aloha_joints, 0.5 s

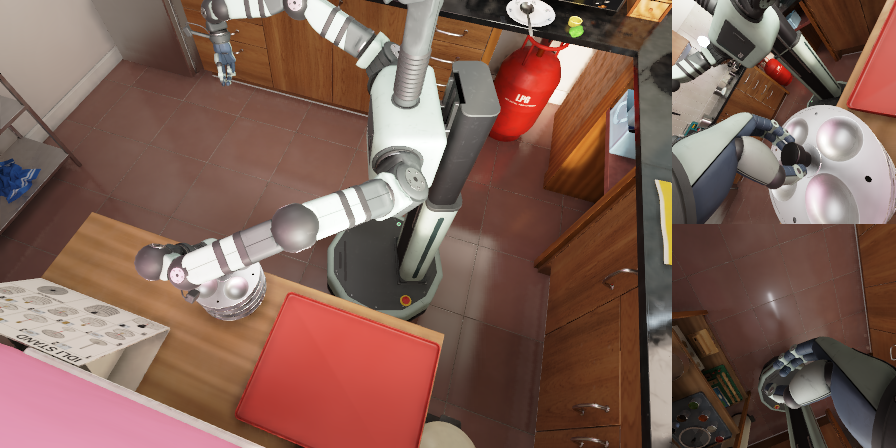R joints 121 24 16 50 38 -78 44, 586 -310 171, -3 83 -55, -8 -55 -83, 20, tips 12 24 104, 20 56 106, 5 56 105, -8 34 55. L joints 123 34 9 55 -36 -101 -109, 499 347 179, 0 0 -100, 64 77 -1, 29, tips 13 -16 104, 21 -57 106, 5 -58 105, -8 -36 47. Torso joints 675. Base. Camera 224 724 1049, 0 -49 -87, -100 0 0
[2.150, 0.593, 0.159, 0.958, -0.637, -1.757, -1.899, 0.36, 0.013, -0.016, 0.104, 0.021, -0.057, 0.106, 0.005, -0.058, 0.105, -0.008, -0.036, 0.047, 2.115, 0.425, 0.273, 0.865, 0.655, -1.356, 0.775, 0.24, 0.012, 0.024, 0.104, 0.020, 0.056, 0.106, 0.005, 0.056, 0.105, -0.008, 0.034, 0.055, 0.675, 0.000, 0.000, 0.000]

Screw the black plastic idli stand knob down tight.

[2.628, 0.634, -0.218, 1.581, -0.369, -0.857, -1.323, 0.52, 0.012, -0.012, 0.104, 0.019, -0.066, 0.105, 0.005, -0.067, 0.105, -0.008, -0.035, 0.051, 2.115, 0.426, 0.273, 0.866, 0.656, -1.355, 0.774, 0.25, 0.012, 0.023, 0.104, 0.020, 0.056, 0.106, 0.005, 0.056, 0.105, -0.008, 0.034, 0.055, 0.675, 0.000, 0.000, -0.001]
